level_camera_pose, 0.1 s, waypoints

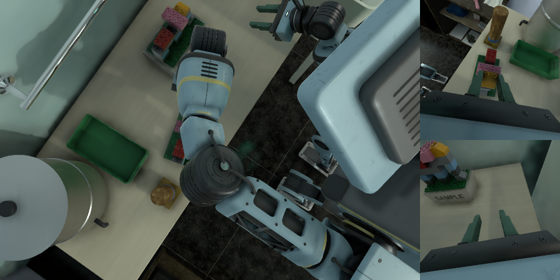R 127 934 439, -74 58 33, 40 0 92, 41. L -63 878 145, -24 72 -65, -94 -1 34, 30. Base. Camera 1014, -1 100 9, 100 1 0
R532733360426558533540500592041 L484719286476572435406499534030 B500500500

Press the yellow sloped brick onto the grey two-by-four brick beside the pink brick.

R532733360426559532540500592041 L484720286476572435406499534000
